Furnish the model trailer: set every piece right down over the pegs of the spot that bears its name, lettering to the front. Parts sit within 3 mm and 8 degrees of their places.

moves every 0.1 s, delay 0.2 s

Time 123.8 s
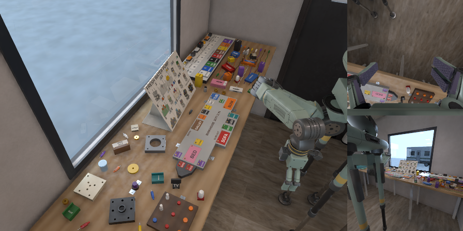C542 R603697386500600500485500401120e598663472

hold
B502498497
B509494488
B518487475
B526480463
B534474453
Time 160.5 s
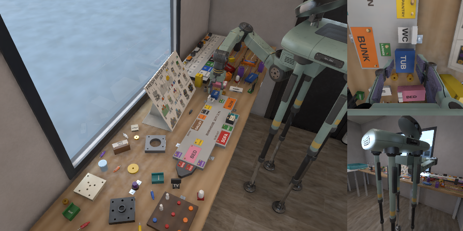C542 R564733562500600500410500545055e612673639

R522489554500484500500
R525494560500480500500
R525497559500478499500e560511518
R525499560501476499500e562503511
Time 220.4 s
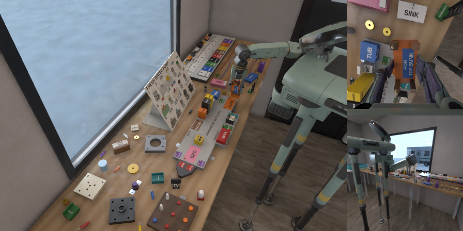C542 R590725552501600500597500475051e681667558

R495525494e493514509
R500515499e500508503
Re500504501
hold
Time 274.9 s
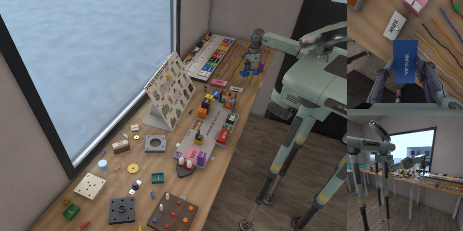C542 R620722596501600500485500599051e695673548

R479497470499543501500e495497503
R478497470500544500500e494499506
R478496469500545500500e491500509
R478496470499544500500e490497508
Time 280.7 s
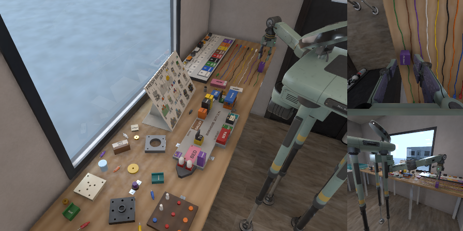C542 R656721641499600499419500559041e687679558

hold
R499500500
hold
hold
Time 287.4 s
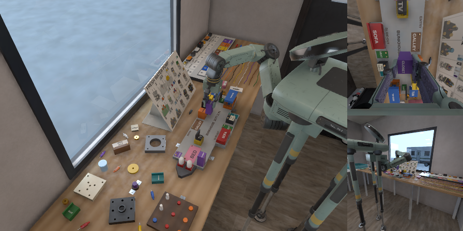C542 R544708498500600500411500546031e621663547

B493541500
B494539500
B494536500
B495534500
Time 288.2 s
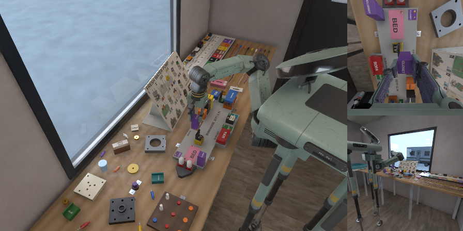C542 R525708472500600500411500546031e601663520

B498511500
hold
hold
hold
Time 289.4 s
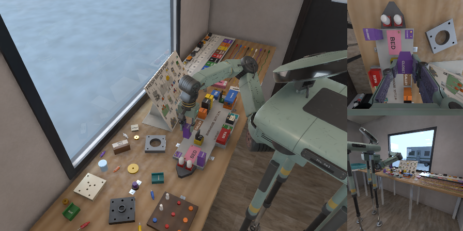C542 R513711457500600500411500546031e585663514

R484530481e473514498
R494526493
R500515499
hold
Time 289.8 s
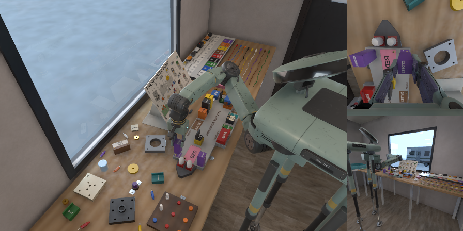C542 R503724446500600500410500544031e565669512

hold
hold
hold
R501502501
R501504502
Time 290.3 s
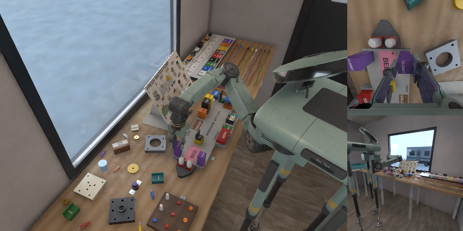C542 R503726446499600500410499545031e565671512

R501505502
R500505501
R500506500
R500506500
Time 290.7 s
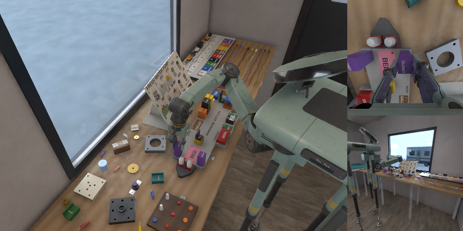C542 R504728446499600500410500545031e565672513

R500504500
hold
hold
R500500500
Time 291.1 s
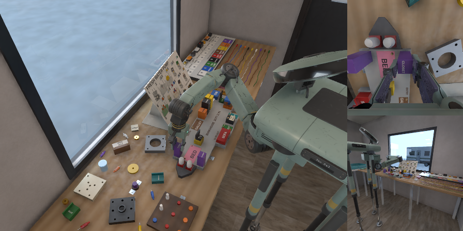C542 R504730446499600500410499545031e565673513

hold
hold
hold
R500500500500500500510
R500500500500500500508
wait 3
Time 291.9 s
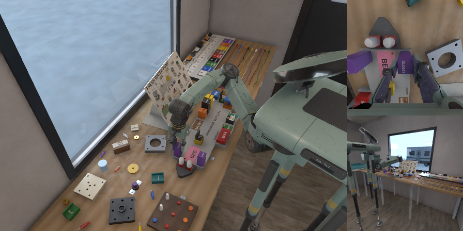C542 R504730446499600500410499545036e565673513

hold
R500487500
R499474501
R490469502500502500500
R478473504500504499512
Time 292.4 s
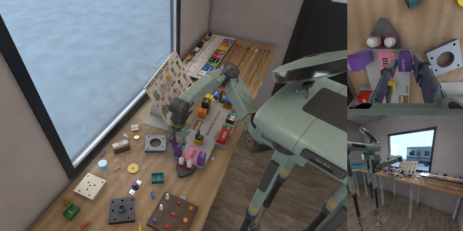C542 R503726446499600500410499544039e565672513

R460482507500508499500
R446492509500513500500
R437499511500517500500
R436503511500519500500
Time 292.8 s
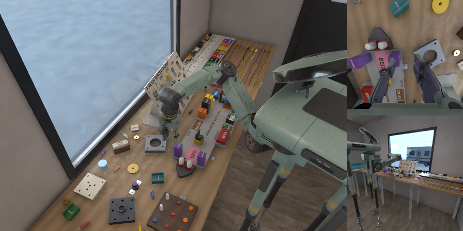C542 R491716449500600500415500552046e560667509

R436506511501520501500
R436507511501520501500
R436508511501520501500
R436511511501519502500
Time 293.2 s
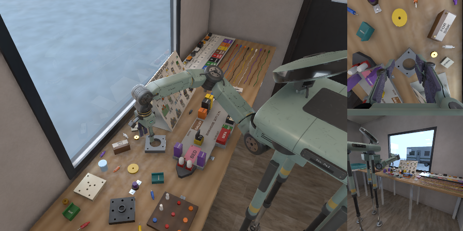C542 R464717453501600499433501574051e543667499

R440516510501516502500
R448519509501512502500
R464523507501507501500
R481523503501503501500
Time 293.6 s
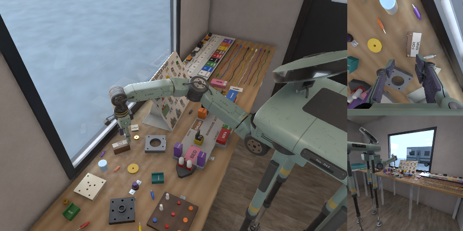C542 R438722457501600499454501589051e525672484

R493514502
R498505501
R500501500500500501500
hold
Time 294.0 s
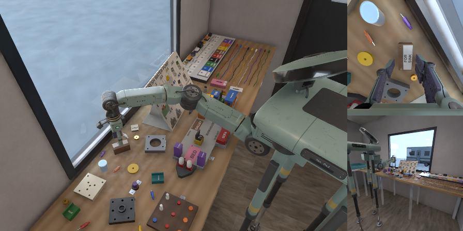C542 R430729458501600500458500591051e518678476

R500502500
R500513500
R500526501500501500500
R500530501
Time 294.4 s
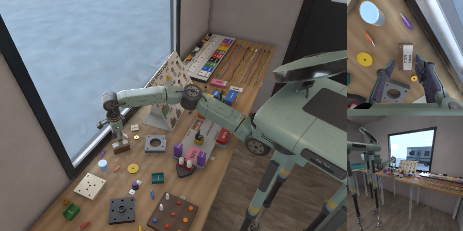C542 R430730458500600500458500591051e518678477

R500526500
R500515499
hold
R500500500
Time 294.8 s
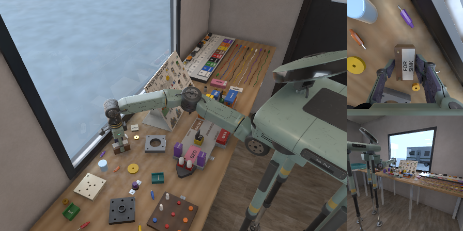C542 R430742458500600500459500591051e518683479

R500500500500500500482
hold
hold
hold
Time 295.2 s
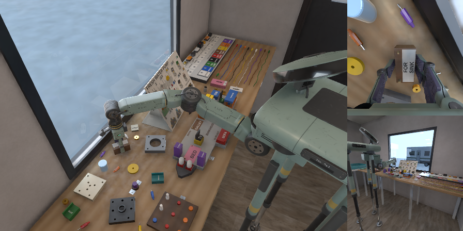C542 R430742458500600500459500591047e518684479

hold
hold
hold
hold
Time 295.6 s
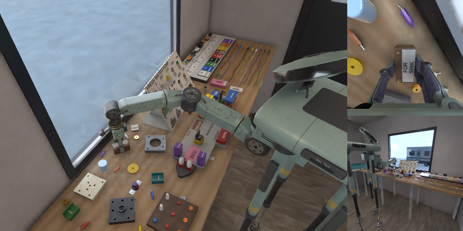C542 R430742458500600500459500591041e518684479

R500486500
R501472500
R503462500500501500500
R509460501500503500500
R526469504500511500500
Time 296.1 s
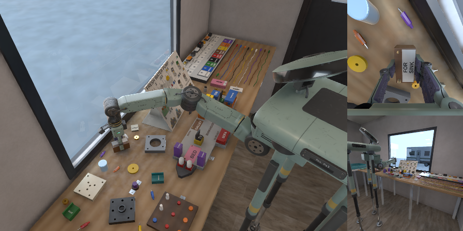C542 R430737458500600500459500591041e518681478

R544480506500520500500
R556488510500529500500
R562494511499536499500e551487543
R562498513499541498500e550495539
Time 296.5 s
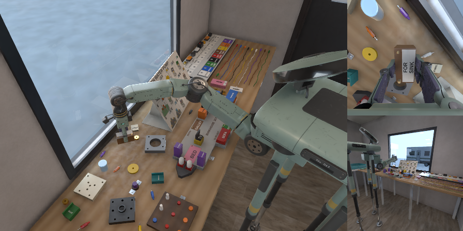C542 R441723460499600500474499597041e527672486

R557500515499542498500e548502534
R555500516499543499500e547503529
R553500517499543499500e548500524
R550500518499543499500e546504521
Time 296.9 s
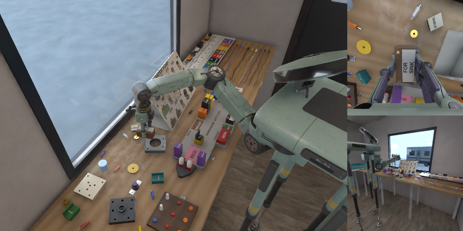C542 R466721466499600500531500595041e548668503

R549500519499543499500e548503518
R550501521500543499500e553496513
R550500522500543499500e552503511
R552500526500544499500e557506509
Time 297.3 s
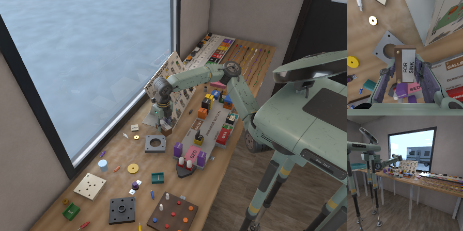C542 R488721474499600500582501558041e570669513

R554502529499543499500
R555504532499540499500
R553507532500535499500
R546514530500528499500
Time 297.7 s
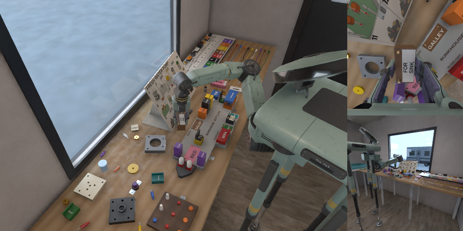C542 R510722485499600500600501498041e595669517

R535521524500519500500e542511493
R519525513500510500500e522513498
R507524505e507512502
R501514501
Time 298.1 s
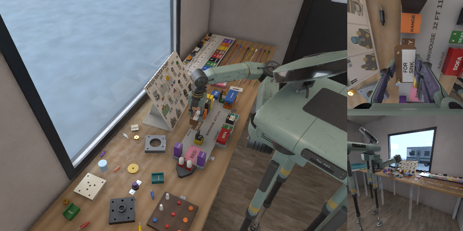C542 R529727497499600500591501458041e619671513

hold
hold
hold
hold
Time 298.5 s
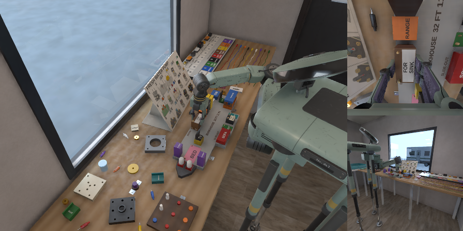C542 R531734498500600500589500455041e620674514

R500501500
R500503499
R500505499
R500505500
R500506500
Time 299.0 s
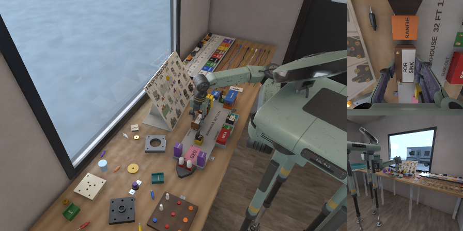C542 R531735498500600500589500455041e620674514

R500506500
hold
hold
R500501500500500500510
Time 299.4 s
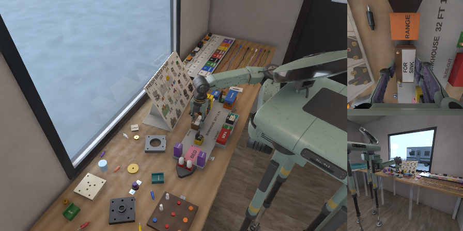C542 R531737498500600500589500455041e620675514

R500501500500500500508
hold
hold
hold
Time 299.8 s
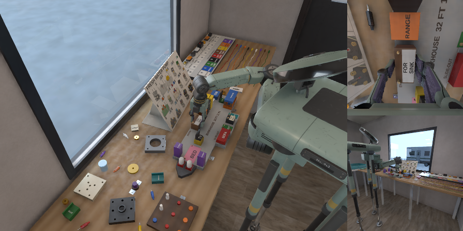C542 R531738498500600500589500455049e620675514

hold
R500486500
R499472499
R495464493500499500500
R489464483500498500516
R480471468500496499500e470482501
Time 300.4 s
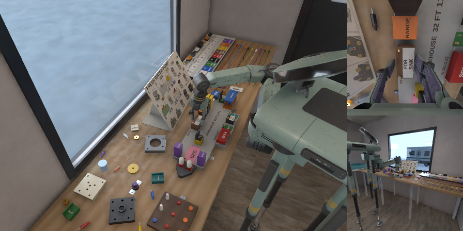C542 R531732498500600500589501455049e620672514

R471481453500493499500e453497510
R467491446500491500500e444502511
R466497446499490500500e442495504
R467499446499490500500e440495499
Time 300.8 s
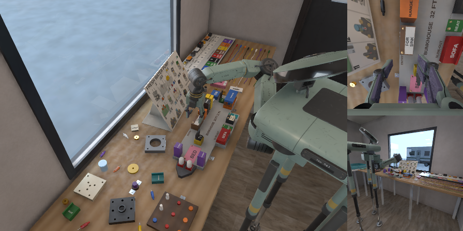C542 R523719485500600501592500461064e608666514

R466500444500489500500e432505498
R466502446500488500500e434504492
R466502445499487500500e437497483
R466501445499488501500e441494477
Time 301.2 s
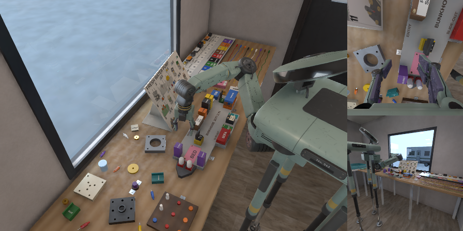C542 R509718461500600501597500476065e581666514

R466502445499489501500e442496473
R465504445500490501500e438510471
R466508447500491501500e441517469
R469516452499492501500e452514469
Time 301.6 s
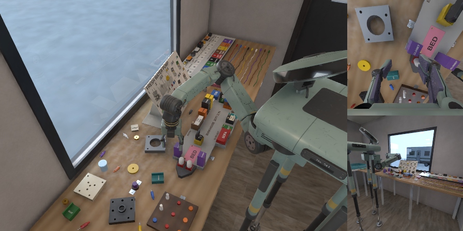C542 R495719437501600500600499494065e553664504

R473521458499494501500e461511470
R483524474500497501500
R492524489
R497515498499500501500
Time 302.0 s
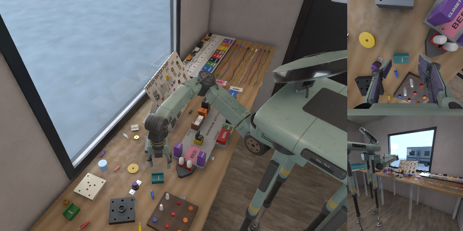C542 R482725415501600500600499505065e531670490

hold
hold
hold
R500513501
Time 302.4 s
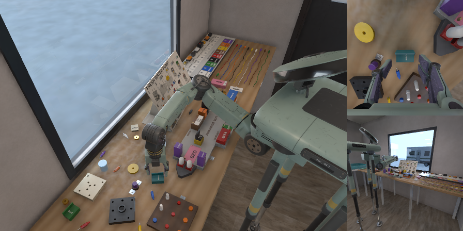C542 R480731412501600500600499506065e528673488

R500527501500499500500
R500531501
R500526500
R500514500
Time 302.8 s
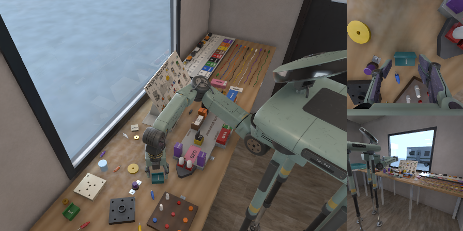C542 R480739412500600500600500507065e528675489

hold
R500500500
R501500500500500500482
hold
hold
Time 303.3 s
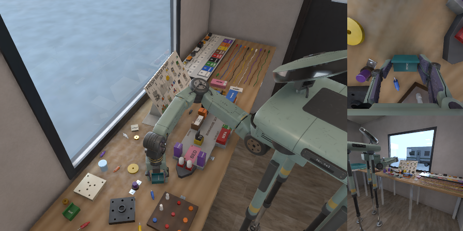C542 R480744412500600500600500507065e527678489

hold
hold
hold
hold
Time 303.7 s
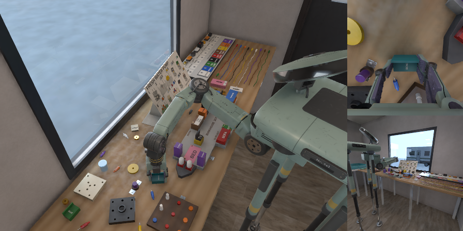C542 R480744412500600500600500507056e527678489

R499500500500500500490
hold
R500500500
hold
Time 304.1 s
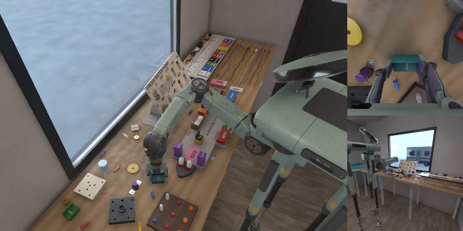C542 R480744412500600500600500507055e527678489

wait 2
R500486500
R500471501
R502457503e507483500
R507452506500501500500e511481503
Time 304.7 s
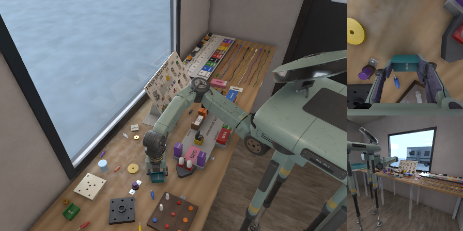C542 R480740412500600500600500507055e527677489

R520456519500502500500e524481515
R533466532500503500500e537485527
R542479541500505499500e547493535
R546489545500506499500e553499536
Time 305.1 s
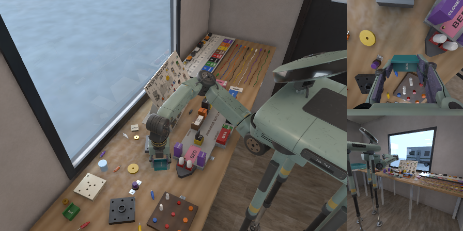C542 R485721418499600500600501506055e533669492

R548496546500506499500e557505535
R548499547501507499500e560509532
R549501547501508498500
R547502546500508498500
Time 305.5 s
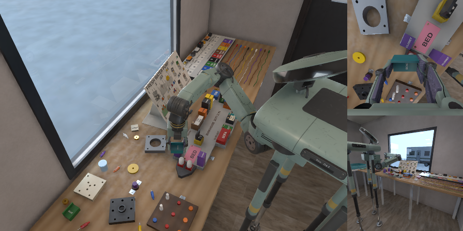C542 R505716437499600500600501497055e556668507

R547501545500508499500e577505514
R547501546500508499500e581504506
R548500546500508499500e585500495
R548501546500509499500e584505488
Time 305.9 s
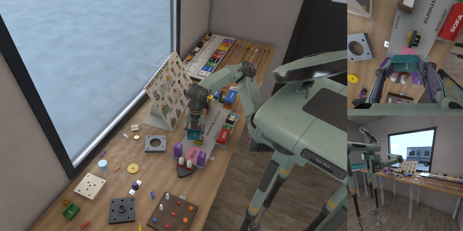C542 R525717458499600500599501485055e586672518

R547501545501509499500e581503479
R548501547501508499500e578504471
R547500546500508499500e571502464
R548501547500508499500e567500458
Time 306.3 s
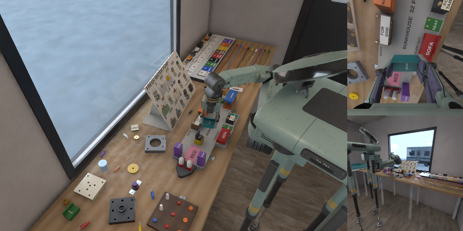C542 R545717478499600500596501472055e623674513

R548501546500507500500e556500456
R546503545501506500500e545496456
R546508545501506499500e536501462
R545515544501506499500e528499465
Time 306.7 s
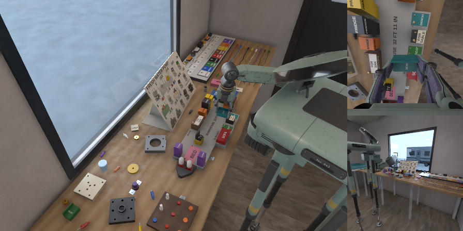C542 R565717498499600499593500462055e651676497

R537527536e521505474
R527536527501502499500
R514536515
R504529505501501500500
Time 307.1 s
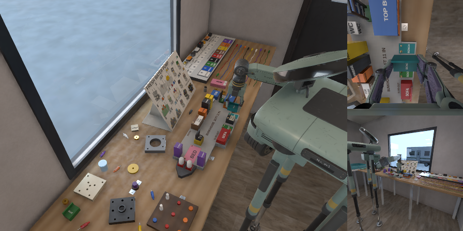C542 R582726515500600499590500456055e665677482

R500516500
hold
hold
hold
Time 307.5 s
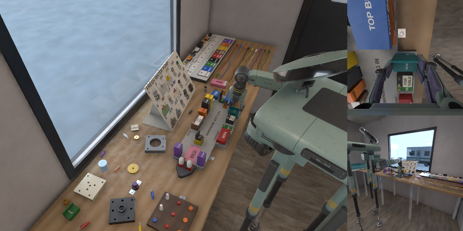C542 R585736517500600500589500455055e667682481

R500501500
R500503500
R500504500
R500505500
R500505500
R500506500
